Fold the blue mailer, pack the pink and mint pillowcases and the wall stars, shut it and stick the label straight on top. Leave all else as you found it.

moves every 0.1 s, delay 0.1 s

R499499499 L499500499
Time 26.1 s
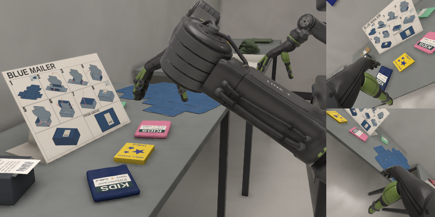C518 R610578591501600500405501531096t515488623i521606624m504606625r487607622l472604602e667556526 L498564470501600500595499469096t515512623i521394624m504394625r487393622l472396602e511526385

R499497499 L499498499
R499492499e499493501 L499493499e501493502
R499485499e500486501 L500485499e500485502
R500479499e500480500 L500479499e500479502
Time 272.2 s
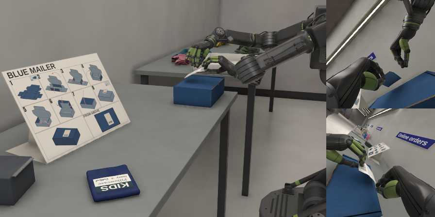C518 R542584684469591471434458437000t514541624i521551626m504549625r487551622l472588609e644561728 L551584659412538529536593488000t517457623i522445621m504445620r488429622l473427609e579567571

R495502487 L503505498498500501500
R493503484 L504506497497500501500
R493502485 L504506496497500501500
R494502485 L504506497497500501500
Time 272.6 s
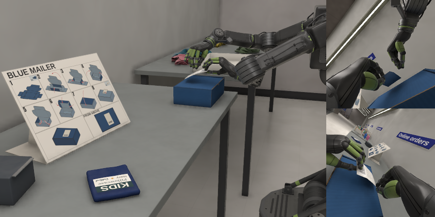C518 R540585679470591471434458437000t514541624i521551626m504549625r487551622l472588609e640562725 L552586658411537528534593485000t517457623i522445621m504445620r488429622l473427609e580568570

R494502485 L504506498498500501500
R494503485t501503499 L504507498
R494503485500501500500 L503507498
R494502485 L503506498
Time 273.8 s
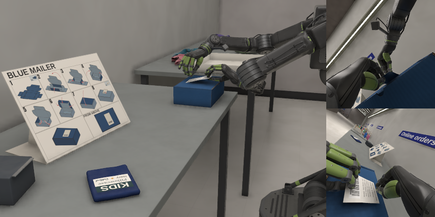C518 R533593665469591471434458438000t515541624i521551626m504549625r487551622l472588609e634564716 L554593657411537527533593483000t517457623i522445621m504445620r488429622l473427609e582571571

R502510499
R501510499
R501509499
Rt501512495i499492497m500497498l501499500
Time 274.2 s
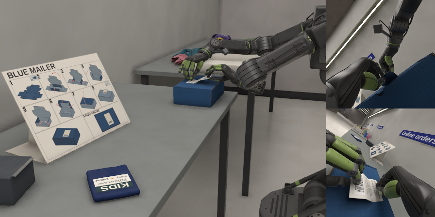C518 R533596664469590471434457438000t515543623i521552626m504550625r487551622l472588609e634566715 L554593657411537527533593483000t517457623i522445621m504446620r488429622l473427609e582571571

R501507500t503521489i499485493m501494496l501498500
Rt504525487i498482492m501492496
Rt503522487i497484492l500498500
Rt503521489
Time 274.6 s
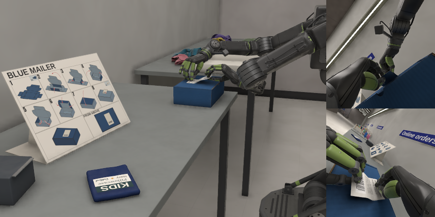C518 R533597664469590471434457438000t515548621i524549625m504549624r487551622l473586609e634566715 L554593657411537527533593483000t517457623i522445621m504446620r488429622l473427609e582571571

Ri497485493
Rl500499500
Rt505521489i500482492l500499500 L501499499
Rl500499500
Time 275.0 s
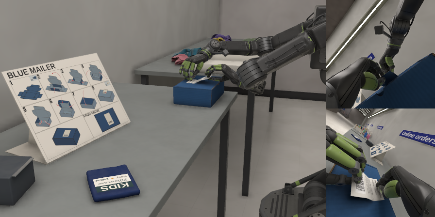C518 R533597664468590471434457438000t514549621i522550625m504549624r487551622l473585609e634566715 L554593657411537527533593483000t517457623i522445621m504446620r488429622l473427609e582571571

Rl500499500
Rt504513493i500488495m500495498
Rt503505497i501492497m500498499
R501499499t501496501i501497500m500500501
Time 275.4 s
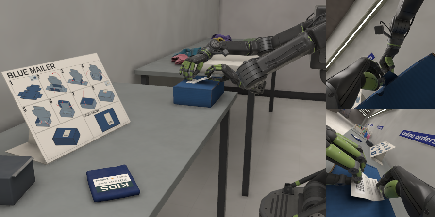C518 R533597664469590471434457438000t513549621i522551626m503549624r487551622l473583609e634566715 L554593657411537527533593483000t517457623i522445621m504445620r488429622l473427609e582571571

R501488500t500494501i500499500m500501501
R501481500t500494501i500499500m500501501 L501496500
R501482501i500499500 L500492500
R501486502 L499489501500501500500
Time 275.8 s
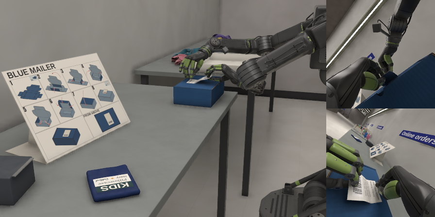C518 R533593664469591471434458438000t514545621i523551626m503549625r487551622l473583609e634564716 L554593657411537527534593483000t517457623i522445621m504446620r488429622l473427609e581571571

R500488502 L498488501500502500500
R500489502 L498488501500503500500
R500489502 L498488500500505500500
R500491501 L499490500500505500500
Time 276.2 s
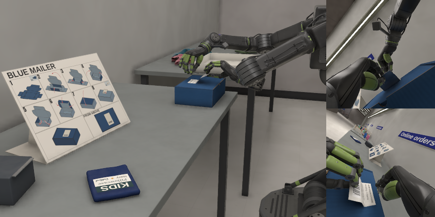C518 R533588666469591471434458438000t514543621i522551626m503550625r487551622l473583609e633562717 L553588658412538530533592481000t517457623i522445621m504445620r488429622l473427609e579568568

R501495500
Rt500499500
hold
L501499500
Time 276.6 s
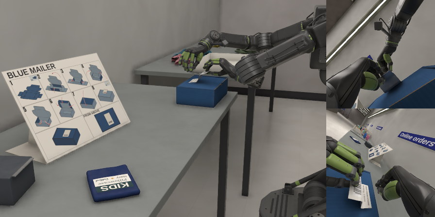C518 R533586666469591471434458438000t513543621i522551626m503550625r487551622l473583609e633561717 L553586658413538533533592480000t517456623i522444622m504446619r488429622l473427609e579567567

Rt501500501i500499500
Rm500499500 L502499499m500503499
R504501498500501500500i499499500 L504500499500502500500
R508503498500502500500 L507502498500504500500
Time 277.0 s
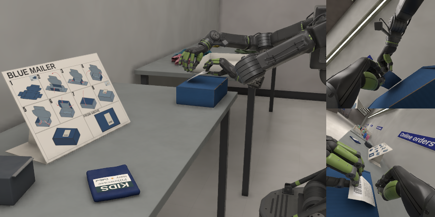C518 R533586666469591471434458438000t514543622i523551626m503550625r487551622l473583609e634562718 L553586658414538533532592480000t517456623i522444622m504446619r488429622l473427609e579567567

R509504498t501500500i499498499m501499499 L508505498
R507505498 L507507497
R505507498t501501500i500499500e503501503 L506508498
R504508498500501500500e502502502 L505509498e501503502
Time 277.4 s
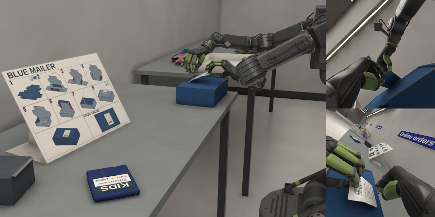C518 R536589665469591472433458439000t514542622i522549625m504550625r487551622l473583609e636563720 L556589657415538536532592479000t517457623i522444622m504446620r488429622l473427609e580568566

R504507498 L505509498
R504507498 L505507498
L504505498
hold
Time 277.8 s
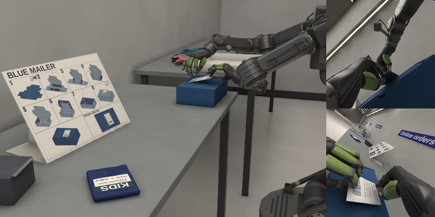C518 R537593664469591472432458440000t514542622i522550626m504550625r487551622l473583609e637565720 L558593656415538536532592479000t517457623i522444622m504446619r488429622l473427609e581570566

hold
hold
R501499499
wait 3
R502504499
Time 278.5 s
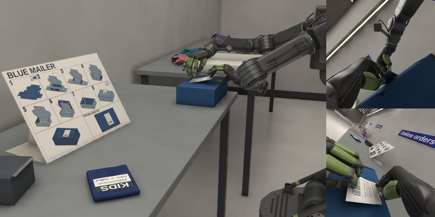C518 R537593664469591472432458440000t514542622i522550626m504550625r487551622l473583609e637564720 L558593656415538536532592479000t517457623i522444622m504446619r488429622l473427609e581570566

R502509499
R501512499t500500499i500499500
R501511500i501500500
R501507500i500499500
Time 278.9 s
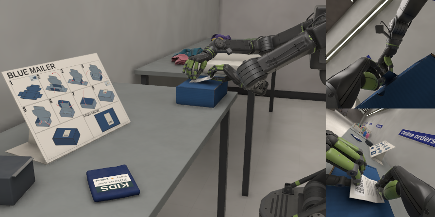C518 R537597664468591472432458440000t514543622i522551626m504550625r487551622l473583609e638567719 L558593656415538536532592479000t517457623i522445622m504446620r488429622l473427609e581570566

Rt501509497i499493497m500496498
Rt503519492i498487494m500493497l500499500
Rt504524489i498485493m501491496
Lt498506501i500498500m500498500
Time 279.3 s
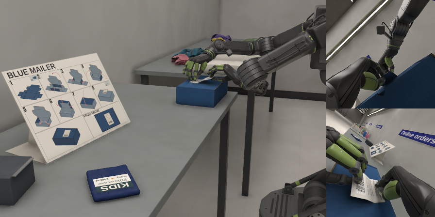C518 R537597664468590472433457440000t513546621i523546624m503550625r487551622l473583609e638567719 L558593656415538536532592479000t517457623i522445621m504446620r488429622l473427609e581570566

Rt506522489i499489494m501492496l500499500 Lt498507502
Rt508523489 Lt498508502
Ri502490495 Lt499509502i499498500m500498500
Ri502489494l500499500
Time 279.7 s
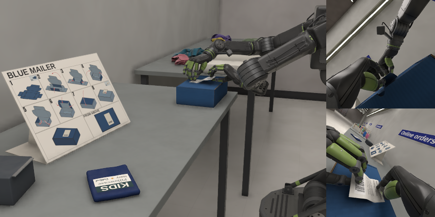C518 R537597664468590472433457440000t509547621i518545623m503551625r487551622l473582609e638567719 L558593656415538536532592479005t516464625i522443621m504444620r488429622l473427609e581570567

Lt499505501i499498500m500498500
Rt507519491i502491495m501492496 Lt499502500i500498500m500498500
Rt505510496i502496498m501494498
Rt504501499i503500500m501497499 Lt499499500i500498500m500498500
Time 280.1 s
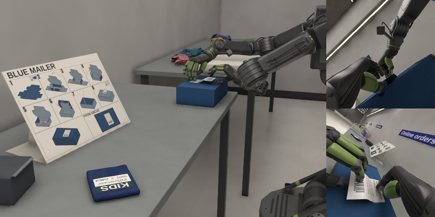C518 R537597664468590472433457440000t510548620i518546623m503552625r487551622l473581609e638567719 L558593656415538536532592479012t516469626i521441621m504442620r488429622l473427609e581570567

Rt504495501i504504502m500499500 Lt499497499i500498500m500498500
Rt502495501 Lt499495499m500498500
Lt499495499i500498500m500498500
Rt501496501i501502501 Lt499494499m500498501
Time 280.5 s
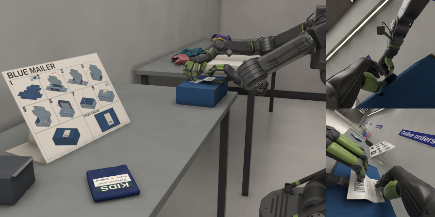C518 R537597664468590472433457440000t512546620i522549625m503552625r487551622l473581609e638567719 L558593656415538536532592479011t516465625i521438621m504440620r488429622l473427609e581570567

Rt502503499i500498499m500498500 Lt499496499m500497501
R501502500t503514495i499491496m501494498 Lt499500500i501498500
R501500500t505523489i497486493m501492496l500499500 Lt499503500m500498500
Lm500498500
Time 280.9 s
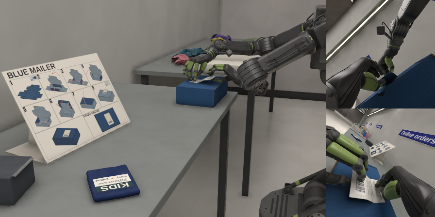C518 R537597664468590472433457440000t513548620i523547624m503551625r487551622l473581609e638567719 L558593656415538536532592479009t516461624i521436621m504437621r488429622l473427609e581570566

R500500500t505520490m502491496 Lt499503500i500498500m500498500
Rl500499500 L503499498t499504500m500498500
L506499497m500497500
Rt509521490i502488494l500499500 L507499497t499501500i500498500
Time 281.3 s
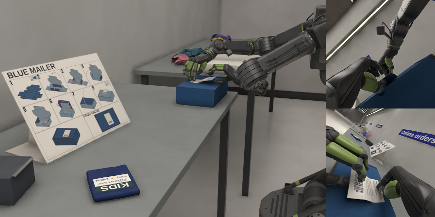C518 R537597664468591472432458440000t509549620i518546624m503553626r487551622l473580609e638567719 L558593656415538536532592479016t515466624i521434621m504434620r488429622l473427609e581570566

Rt508517492i503490496m501490495l500499500 L508499497t500498500i500498500m500497501
Rt506509496i503495498m501493497 L508499496i500498500m500497501
Rt503500499i500500501m501495498 L507499496t500498500i500498500
Rt500491502i498506502m501497499 L507499497t500498500i500498500m500498500
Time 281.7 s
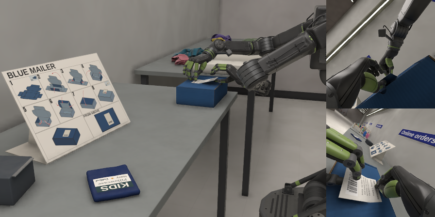C518 R537597664468591472432458440000t514551620i524544623m503553626r487551622l472579609e638567719 L561593655415538536532592479018t515465624i522432621m504431621r488429622l473427609e581571565

Rt500492502i500504502 L508499497t500497500i500497500m500498500
Rt500493502 L510498497t501496499m500498500
Ri501504502 L510498496t501496499i500497500m500497500
L510499496t501499499i500497500
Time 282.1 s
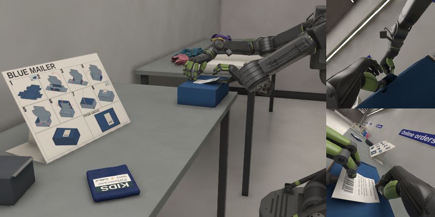C518 R537597664468591472432458440000t513548620i523546624m503552626r487551622l472579609e638567719 L564593654415538536532592479020t516464624i522429621m504428621r488429622l473427609e582572565

R501500500t499494501i501504501 L510499496i500497501
Ri502504501 Lt499501500i500502500m500502500
Li500502500
Li500502500
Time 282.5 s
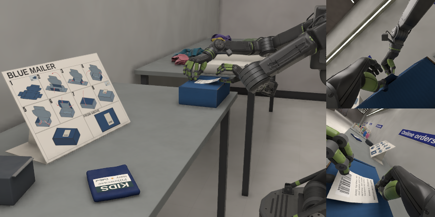C518 R537597664468591472432458440000t512546619i523545624m503552626r487551622l472579609e638567719 L567593652415538536532592479020t516463624i522428622m504428621r488429622l473427609e583573565

Rt499495501i502506502 L501499500t499499500i500502500m500502500
hold
Rt499495501i503507502
Li499502500m500501500
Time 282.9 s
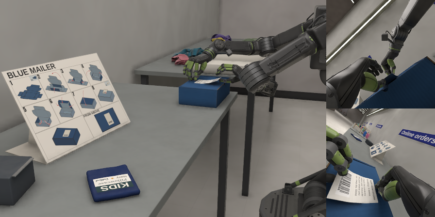C518 R537597664468591472432458440000t512545619i523547624m503552626r487551622l472579609e638567719 L567593652415538536532592479017t515462624i522430622m504430621r488429622l473427609e583573565

L502499500
Ri500503501
Rt501510497i499497499m501495498 Li500502500
Rt503520492i498491496m501492496l500499500
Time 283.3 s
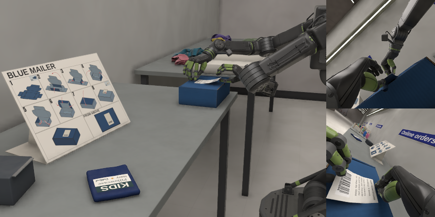C518 R537597664468591472432458440000t511542620i524548625m503552626r487551622l472579609e638567719 L567593652415538536532592479016t515462624i521432622m504431621r488429622l473427609e583573565

Rt505524490i496488494m501491495
R503497499i497491495l500499500
R505492499t504520491i497495497l500499500
R508490498500499500500t504518491l500499500
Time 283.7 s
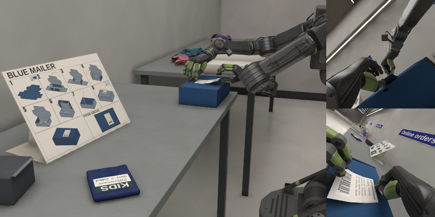C518 R538597664469591472432458440000t514551618i524542622m503552626r487551622l472578609e638566720 L567593653415538536532592479015t515462624i521433622m504431621r488429622l473427609e583573565

R512493496500498500500l500499500
R516497495500498500500t503513493i496493497l500499500
R517499495500497500500t502510495i496495497m501493496l500499500
R513501496t501502500i497498499m501495498
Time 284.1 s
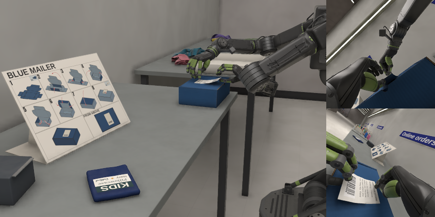C518 R543594663469591471434458438000t515555617i525544623m503550625r487551622l472577609e641567723 L567593653415538536532592479015t515462624i521433622m504431621r488429622l473427609e583573565

R506505498t500494503i497502499m501498499
R502508499t499488505i499504501m501499500
R500508499i500503501
R500505499i501502502
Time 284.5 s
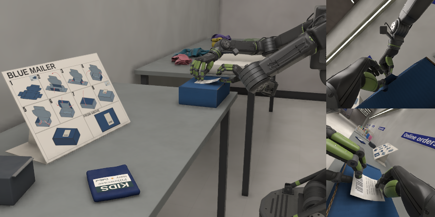C518 R545597662470591470435458437000t514554618i522547624m504551625r487551622l472576609e642568723 L567593653415538536532592479015t515462624i521433622m504431621r488429622l473427609e583573565

R501504500t498489504i501502502m500499500
R502500500t498489503i501502501
R503493499t497489503i501502501e499493504
R508489497500498500500t497489502
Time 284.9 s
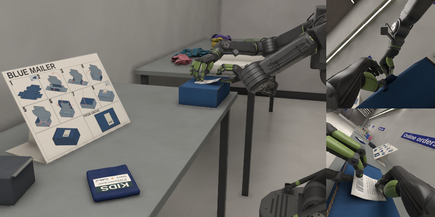C518 R546597662470591471435458437000t514552619i523548625m503550625r487551622l472576609e643567723 L567593652415538536532592479015t515462624i521433622m504431621r488429622l473427609e583573565

R514489494500497500500i502503501
R518494492500497500500t496490502
R518497492500497500500 L501499499
R514500494i502504501
